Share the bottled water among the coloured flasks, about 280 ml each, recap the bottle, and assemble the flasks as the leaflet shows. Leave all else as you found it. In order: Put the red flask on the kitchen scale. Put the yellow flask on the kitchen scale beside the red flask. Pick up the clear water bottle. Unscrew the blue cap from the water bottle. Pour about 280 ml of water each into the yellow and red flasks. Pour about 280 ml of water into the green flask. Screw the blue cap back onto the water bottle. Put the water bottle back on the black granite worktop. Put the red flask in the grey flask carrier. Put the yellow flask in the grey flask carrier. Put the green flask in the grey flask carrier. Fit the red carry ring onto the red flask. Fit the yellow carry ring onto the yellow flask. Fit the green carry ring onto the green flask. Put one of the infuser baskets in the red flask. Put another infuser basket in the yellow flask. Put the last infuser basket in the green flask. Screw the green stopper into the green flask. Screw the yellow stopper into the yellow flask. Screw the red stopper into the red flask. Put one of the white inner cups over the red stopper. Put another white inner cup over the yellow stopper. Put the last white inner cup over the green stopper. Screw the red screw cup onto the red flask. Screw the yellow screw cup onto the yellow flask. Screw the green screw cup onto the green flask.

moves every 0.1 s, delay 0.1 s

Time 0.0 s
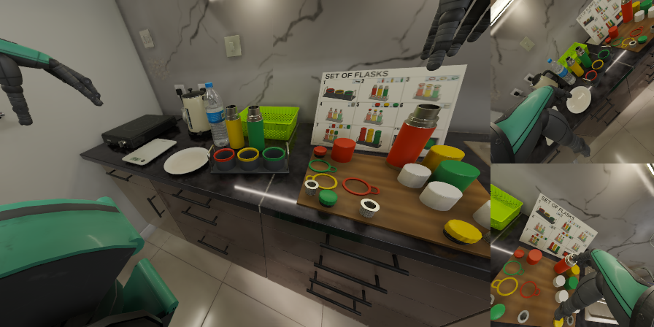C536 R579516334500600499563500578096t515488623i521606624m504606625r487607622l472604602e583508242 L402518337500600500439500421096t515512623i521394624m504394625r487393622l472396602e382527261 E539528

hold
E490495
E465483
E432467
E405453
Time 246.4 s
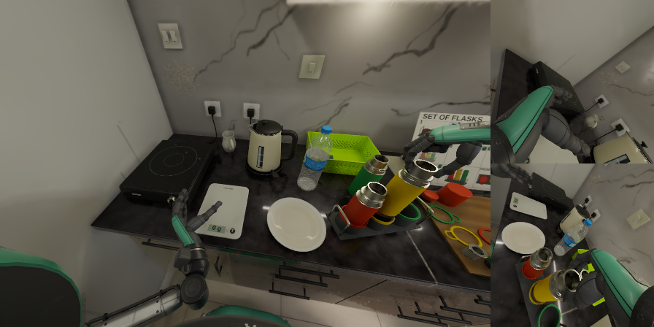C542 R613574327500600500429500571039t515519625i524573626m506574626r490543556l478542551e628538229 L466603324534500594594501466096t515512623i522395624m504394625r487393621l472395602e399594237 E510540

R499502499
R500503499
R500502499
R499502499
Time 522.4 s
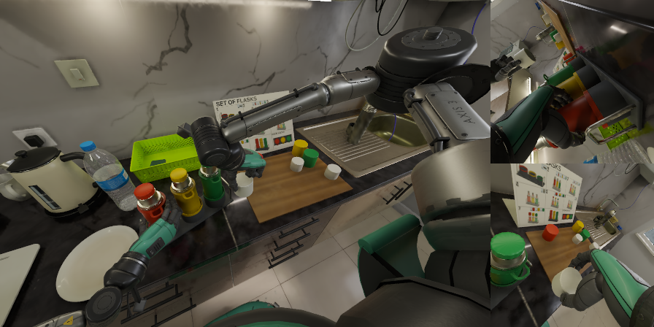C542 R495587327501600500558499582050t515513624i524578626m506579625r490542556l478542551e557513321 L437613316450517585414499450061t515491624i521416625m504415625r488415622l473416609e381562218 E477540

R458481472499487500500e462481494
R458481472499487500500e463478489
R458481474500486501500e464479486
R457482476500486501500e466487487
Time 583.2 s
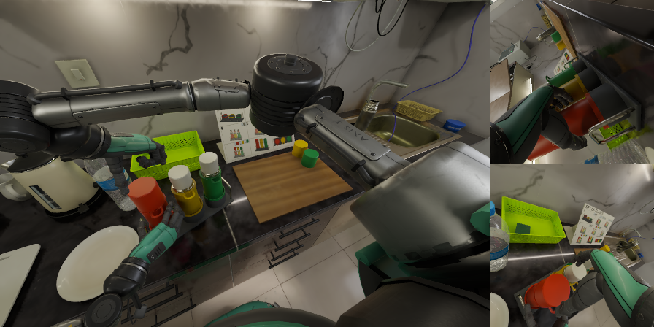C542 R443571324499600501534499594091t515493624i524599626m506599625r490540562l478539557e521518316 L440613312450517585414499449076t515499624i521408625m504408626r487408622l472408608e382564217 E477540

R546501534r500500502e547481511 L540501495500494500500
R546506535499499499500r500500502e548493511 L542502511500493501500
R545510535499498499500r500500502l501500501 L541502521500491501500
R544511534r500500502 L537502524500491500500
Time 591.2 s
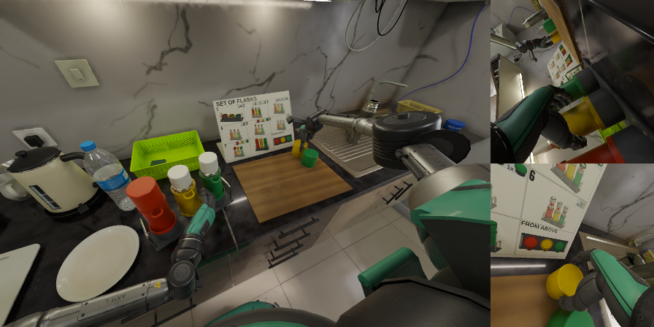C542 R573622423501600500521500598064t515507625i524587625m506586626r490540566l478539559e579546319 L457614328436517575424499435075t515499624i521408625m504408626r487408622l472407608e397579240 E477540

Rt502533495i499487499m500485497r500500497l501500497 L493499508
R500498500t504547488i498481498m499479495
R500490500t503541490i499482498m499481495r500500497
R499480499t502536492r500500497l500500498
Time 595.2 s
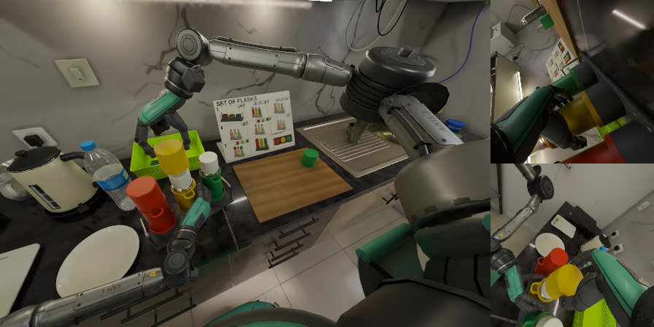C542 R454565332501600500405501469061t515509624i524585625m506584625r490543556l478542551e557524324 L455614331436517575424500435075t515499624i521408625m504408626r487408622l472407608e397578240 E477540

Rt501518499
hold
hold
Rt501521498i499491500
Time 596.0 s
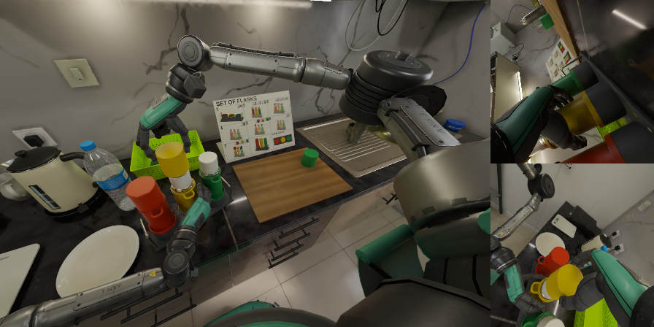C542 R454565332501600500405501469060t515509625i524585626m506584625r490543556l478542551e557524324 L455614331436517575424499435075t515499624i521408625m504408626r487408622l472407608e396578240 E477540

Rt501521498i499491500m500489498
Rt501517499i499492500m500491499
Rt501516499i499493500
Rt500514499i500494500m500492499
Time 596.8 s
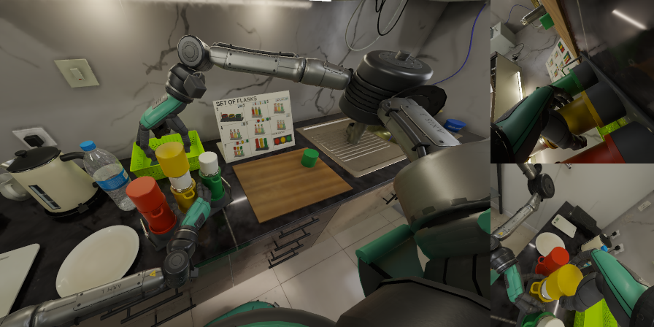C542 R454565332501600500405501469061t515509624i524585626m506584626r490543556l478542551e557524324 L455614331436517575424499436075t515499624i521408625m504408626r487408622l472407608e396578240 E477540

Rm500490498
hold
R500502500t501517499m500491499 Lt500495500i500505500m500505500r500504500l500505501
R500506502500500501500t501516499i499493500 L499500500t500490500i500510500m500510500r500509500l500510501
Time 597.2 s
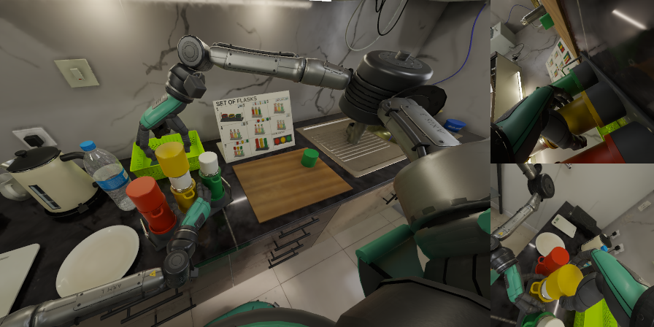C542 R454565332501600500405501469061t515509624i524585625m507584625r490543556l478542551e557524324 L455614331436517575424499436075t515499624i521408625m504408626r487408622l472407608e396578240 E477540

R500510503 L499500501t500495500i500502500m500501499r500506500l500504501
R500511502t501515499i499494500m500492499 Lt501483499i500508500m500504499r500505500l500503500
R500513500e500501499 Lt502467495i500516499m500508498r500503499
R500517499 Lt504456490i499523498m500512499r500506499
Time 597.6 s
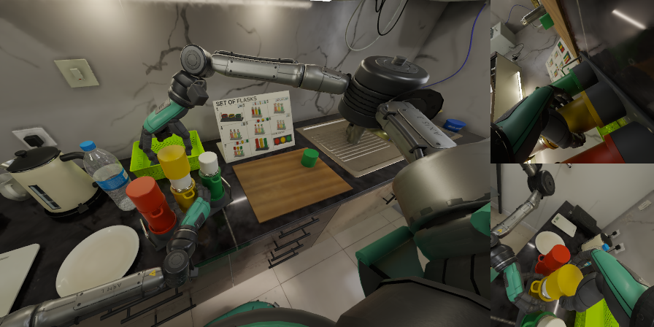C542 R454570333500600500405500469061t515509624i524585625m506584625r490543556l478542551e558526324 L454614331436517575424499435063t515492624i521414625m504413625r487414622l473414609e396578240 E477540

R500520499501500500500t501516499i499493500 Ll500502501
R500523500 Lt503456488i499526496m500515498r501507500l500504501
R500521501
R500517500 Lt503458489i500525496l500502500
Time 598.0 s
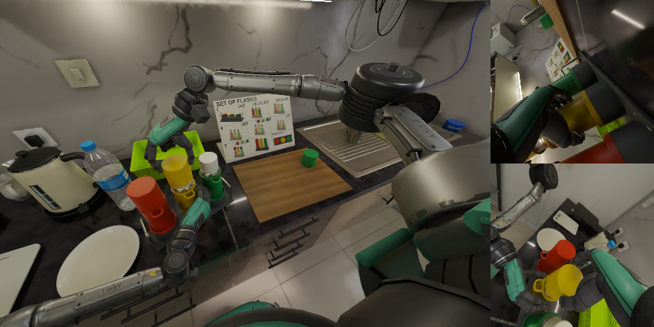C542 R454579333500600501405500469061t515509624i524585625m506584625r490543556l478542551e558530325 L454614331436517575424499436061t515490625i521415626m503414625r487414622l472415609e396578241 E477540

R500512500500508500500t501517499m500491499 Lt503462491i500521497m501512498
R500506500500524500500e510483497 Lt502467493i500518498m501511498r500505500e500500500
R501501499500537500500i500492500e510468494 Lt501474496i500515499m501509499r500504500
R501501499500541500500 Lt501478497i500512499m500507499
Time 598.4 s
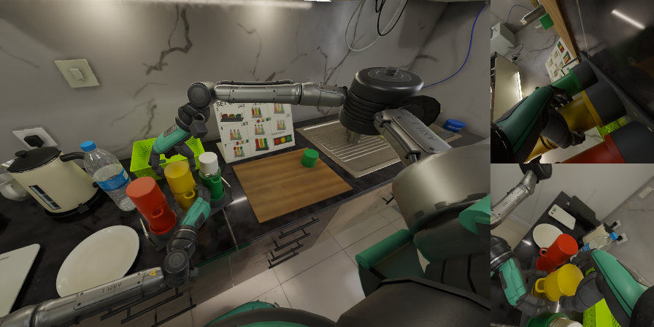C542 R454583333500600501400500491061t515509624i524585625m506584625r490543556l478542551e561524324 L454614331436517575424499436061t515491624i521415625m504414625r487414622l472415609e396578241 E477540

R501501500500540500500 Lt501480498i499511499r500503500
R500502500500541500500e494489498 Lt500481498i499510499m500506499l500501500
R500502499500545500500e485498501 Lt501477497i499512499m500507499
R500501500500549500500 Lt502467494i500518499m500510499r500505500l500502500
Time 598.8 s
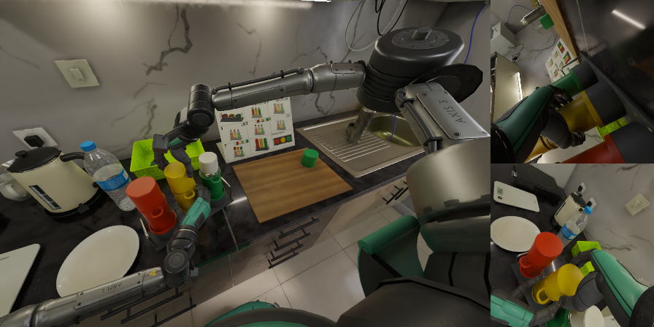C542 R454583333500600500413500550061t515509624i524585625m507585626r490543556l478542551e559517323 L454614331436517575424499436062t515492624i521415625m504414625r487414622l473415609e396578241 E477540

R500501500500551500500 Lt503460491i500521497m500512498
R500501500500552500500 Li500522497r500506499l500503500
R500501500500552499500e453494495
R500501500500552499500t501519498m499490498 Lt502462492i499521498
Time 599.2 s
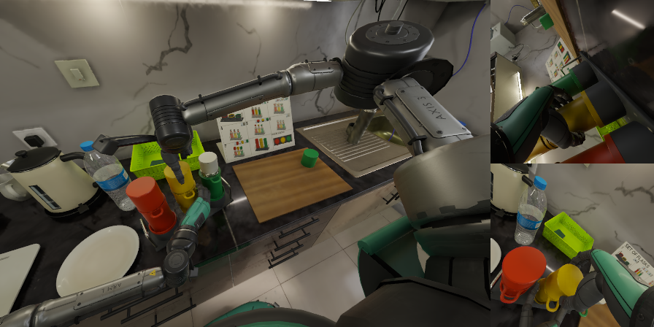C542 R454583333499600500470500595061t515508624i524585625m507584626r490543556l478542551e543515322 L454614331436517575423499436061t515491624i521415625m504414625r487414622l473416609e396578241 E477540

R500501500500552499500t502521498i498491500e452502491 Lt502465493i499519498m501511499l500503501
R500501500500551499500e454502488 Lt502469495i499517499m501509499r501505500
R500501500500551499500t502521498 Lt501472496i500515499
R500501499500552499500m500490498e461512487 Lt501474496i500514499m500508499r501504500l501501500
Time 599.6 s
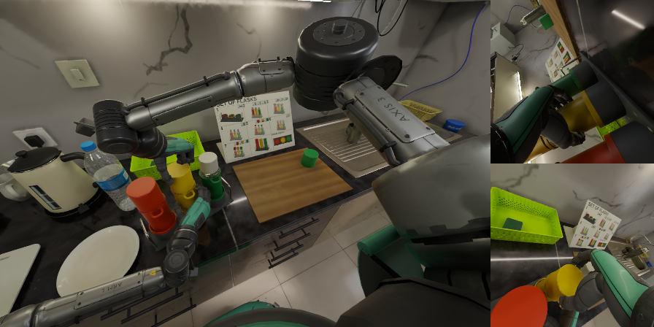C542 R454583333499600501543500590061t515508624i523584626m506583625r490543556l478542551e524516318 L454614332436517575424499436061t515491624i521415625m504414625r487414622l472416609e396578241 E477540

R500501499499552500500t502523497 Lt501475497r500504500
R500501500499552500500t502524497i500491499 Lt501474496
R500502500499552499500e471513485 Lt501470496i499516499m500509499l500502500
R500501499499544500500t502522498e476501485 Lt502467494i499518498m500510498r500505500
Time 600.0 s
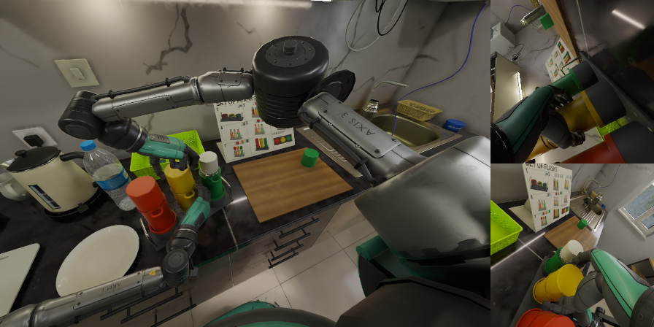C542 R454583333499600501593500535060t515508624i523584626m506584625r490543556l478542551e511522312 L454614331436517575423499436061t515491624i521415625m504414625r487414622l473415609e396578241 E477540

R500500500499524500500t502520498i499492499 Lt502465493i499519498m500511498
Rt502518499i499493500m500491499 Lt502464493i500520498l500503501
R501501500499501500500t503517499i499494500m501492499
Rt503516499
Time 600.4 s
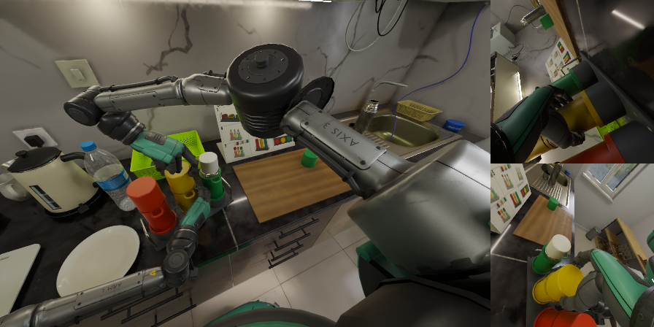C542 R454583333500600501600500505061t514508624i523584625m506584625r490543556l478542551e508522310 L454614331436517575424499436061t515491624i521415625m504414625r487414622l473415609e396578241 E477540

Rt503519499i500493500
Rt503521498m500491498 Lt502466493i499519498l500501500
Ri499492500
Rt502515499i499494500m500493499
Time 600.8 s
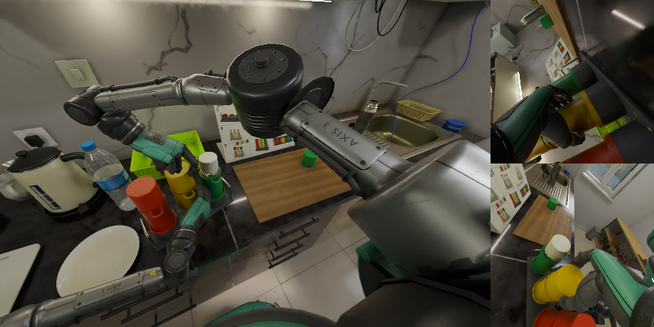C542 R454583333500600501600500505061t514508624i524584625m506584625r490543556l478542551e508522310 L454614332436517575424499436061t515491624i521415625m504414625r487414622l473415609e396578241 E477540

R500500500t501504500i500498500m500498500 Lt502468494i500518498m501510499l500502500
Rt500499500i500501500m500501500
Rt500499500i500502500m500501500 Lt501469495
Rt500498500i500502500m500502500
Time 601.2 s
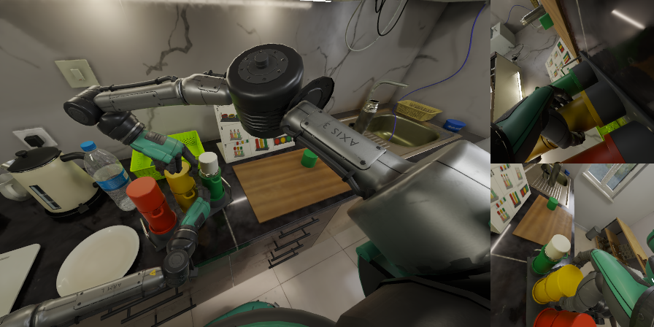C542 R454583333500600501600500505064t514506624i524585625m506585625r490543556l478542551e508522310 L454614331436517575424499436061t515491624i521415625m504414625r487414622l473415609e396578241 E477540

Rt500498500i500503500m500503500 Lt501470495i499517499l500503501
R500499500500495500500t501494500i500506500m500507500r500499502l500499501 Li499516499m500509499
R501500499500475500500t501495500r500497503l501498503e513499509 Lt501470495
R500499499500456500500t501497500r500498506l501498505e523496514 Ll500501500
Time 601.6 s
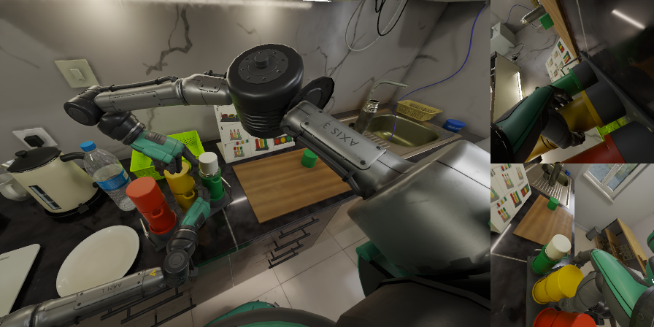C542 R454583333500600501599500512072t514503624i524590626m506590625r490542557l478541552e510522311 L454614331436517575424499436061t515491624i521415626m504414625r487414622l472416609e396578240 E477540

R499499499500447500500r500500504e527482511 Lt501469494i500517498m500510498
R500498500500446500500r500500503e529473508
R501499499500446500500r500500502l500500502
R501500499500446500500r500500502
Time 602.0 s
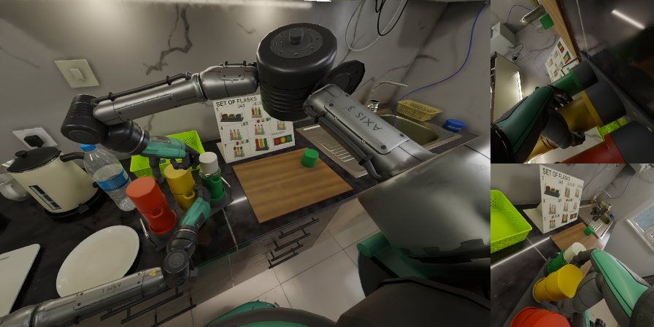C542 R454583333500600501562500578076t515501624i524592626m506592625r490541562l479539556e523514316 L454614331436517575424499436061t515491624i521415625m504414625r487414622l472415609e396578241 E477540

R500500499500446500500r500500502l500500502
R500500499500446499500r500500502
R501500499500446500500r500500502l500500502 Lt501470495i500516499m501509499l500502500
R501500499500446500500e550504507
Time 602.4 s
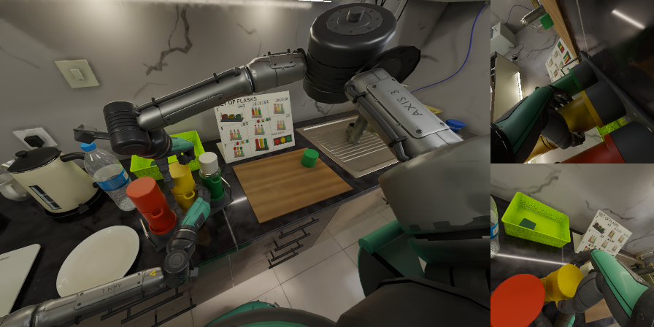C542 R454583333501600500486500599076t515501624i524592626m506592625r490541564l478539558e542513321 L454615331436517575424499436061t515491624i521415625m504415625r487414622l472415609e396578240 E477540

R501500499500446500500r500499501l501500501 Lt501471496i500515499
R501500500500447500500e540509502
R500499501499451500500
R500499501499456500500
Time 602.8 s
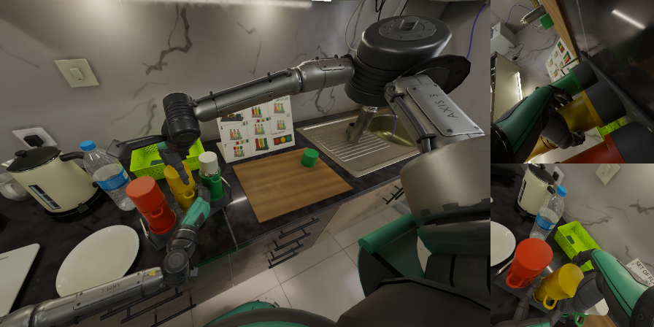C542 R454583332501600501420500560076t515501624i524592625m506592625r490540566l479539559e558516322 L454614331436517575424499436061t515491624i521415626m504415625r487414622l473416609e396578240 E477540

R500500501499459500500 Lt501468494i499517498l500503501
R500500501499460500500 Lt502466494i499518498m500510499
R500500501499461501500e499536507 Lt502465493e500500499
R500501500499472501500 Ll501502500
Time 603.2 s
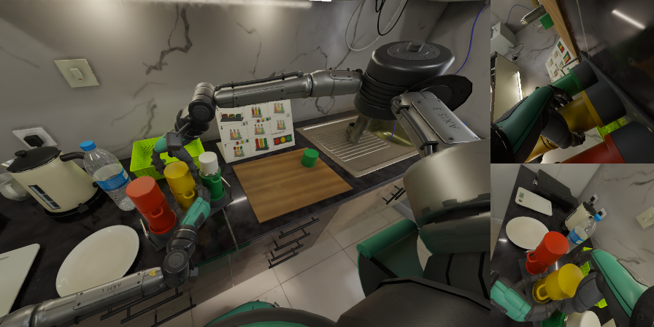C542 R454583332500600501400500504076t515501624i524592625m506592625r490540566l479539559e561527324 L454614331436517575424499436061t515491624i521415625m504415625r487414622l472416609e396578240 E477540

Lm500510498l501501500
hold
R500499499500500500500 Lt501467494l500502500
hold
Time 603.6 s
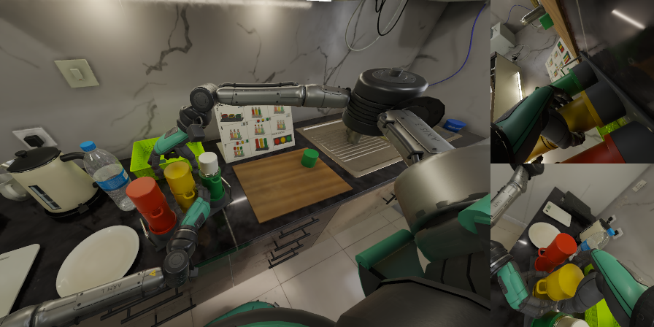C542 R454583332500600500401500486076t515501624i524592625m506592625r490540566l479539559e561530325 L454614331436517575424499435061t515491624i521415625m504415625r487414622l473415609e396578240 E477540

Lt501469495i500517499m501509499
Lt501470495i500516499
Ll500503501
R499500501t500505500i500497500m500496500
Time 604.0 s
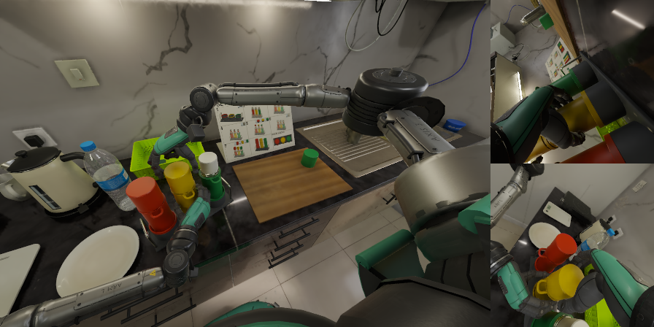C542 R454583332500600500401500486076t515501624i524592625m506592625r490540566l479539559e561530325 L454614331436517575424499436061t515491624i521415626m504414625r487414622l473416609e396578240 E477540

R499500502t500506500i500496500m500495500
R499500502501500499500i500496500m500495500 Lt501469495l500501500
R500500501t500505500i500495500m500495500
Rt500505500i500495500m500495500
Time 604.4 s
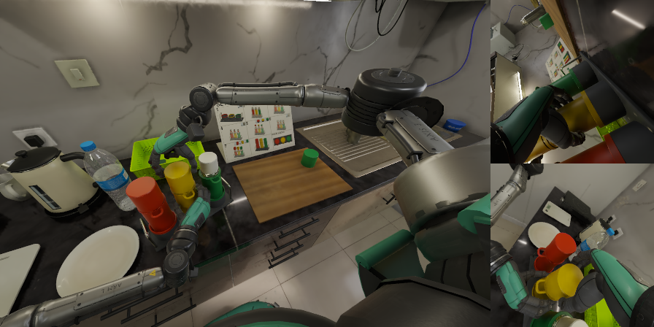C542 R454583333500600501401500486067t515506624i524588625m506588625r490540566l479539559e560530325 L454614331436517575424499436061t515491624i521415626m504414625r487414622l473416609e396578240 E477540

Rt500501500i500499500m500499500
Rt501514499i500494500m500494499r500500499l500500499
Rt502531495i499485499m500486497r500500497l500500497
R500500500500505500500t503542490i498478498m500479495
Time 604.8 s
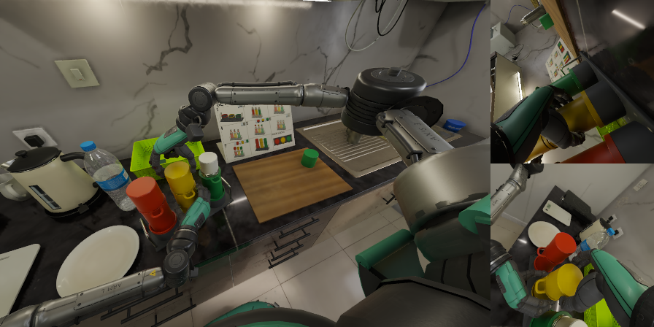C542 R454583333500600501401501486062t515509624i524587625m506586625r490540565l479539559e560530325 L454614331436517575424499436061t515491624i521415626m504414625r487414622l473415609e396578240 E477540

R500500500500520500500t502537492i498480498m500481496r500500497
R500500500500535500500t503533493i498481498m500482497r500500497l501501498
R500500499500542501500t502525496i499486499m500486498l501501498e502483497
R500500499500543501500t501519498i499489500m500490499r500500497l501501498
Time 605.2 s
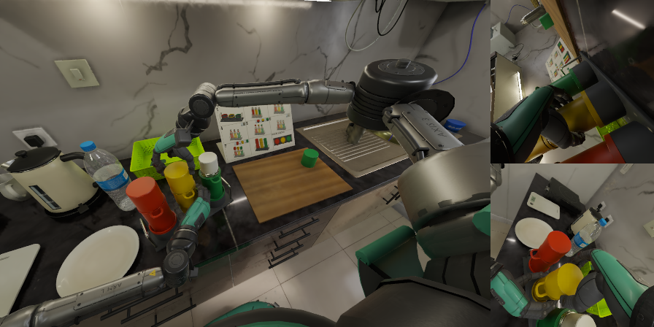C542 R454583333501600501402501521060t515511624i524586625m506585625r490540561l479540556e562524324 L454614331436517575424499436061t515491624i521415626m504414625r487414622l473415609e396578240 E477540

R500500500500545501500t501514499i499492500m500492499r500500497l500500498
R499500500500549500500t501510500i499494500m500494500l500500498
R499501500501553500500t501508500i499495500m500495500r500501498l500500498
R499500500501555501500t501510500l500501498
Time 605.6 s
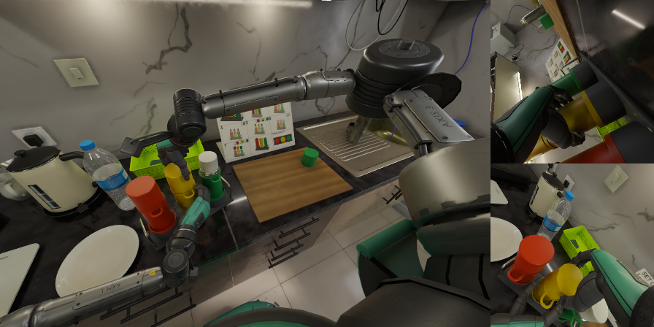C542 R454583333501600500437500578061t515509624i524586625m506585625r490540559l479540553e552519323 L454614331436517575424499436061t515491624i521415626m504414625r487414622l473415609e396578240 E477540

R500500500501555501500t502516499i499493500m500493499
R500501500500555500500t502524497i499489499m500489498r499502499e450500493
R499501500500555500500t503530495i499487499m500487497
R499501500500556500500t503529496e452508488
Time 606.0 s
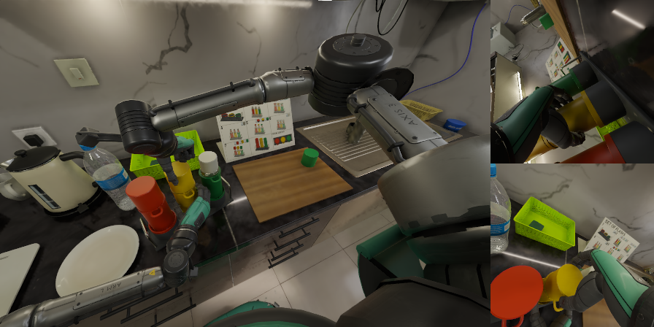C542 R454583333500600501513499599061t515508624i524585625m506584625r490542557l478541552e532520321 L454614331436517575424499436061t515491624i521415626m504414625r487414622l473415609e396578240 E477540

R500501500500556500500t503526496i499489499m499489498r500501499e454499483
R500501500500555500500t503523497i499490499m500491498e457495480
R500501500500555500500t503520498i499492500m500492499
R500501500499555500500t504518499i499493500m500494499l500501499e470513485 Li499517498m500510498r501505500l501503500
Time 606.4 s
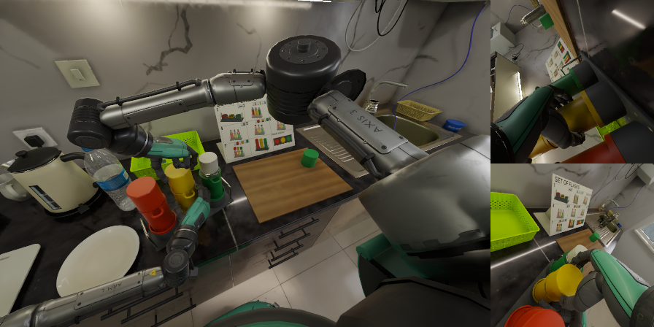C542 R454584333500600502581499559060t513509624i524584625m506584625r490543556l478541551e515521314 L454614332436517575424499436061t515491624i521415626m504414625r487414622l473415609e396578241 E477540

R500501501499550500500t506515499i499495500m500494499e472505483
R500500501500531500500t508513500m499495499
R500500500500512501500t511513500m499494499 Lt502468494l500503501
Ri498495500
